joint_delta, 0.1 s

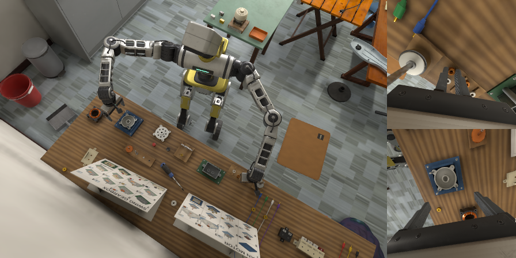R joints 119 73 -118 96 -82 89 -55, 421 -419 162, 0 0 -100, 97 -25 0, 105. L joints 85 45 -104 50 -81 74 -160, 551 415 23, 0 0 -100, 26 -97 0, 17. Torso joints 428. Base. Camera 869 149 1394, -36 -8 -93, -29 96 3

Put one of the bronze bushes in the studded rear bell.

L507503500507499506504483
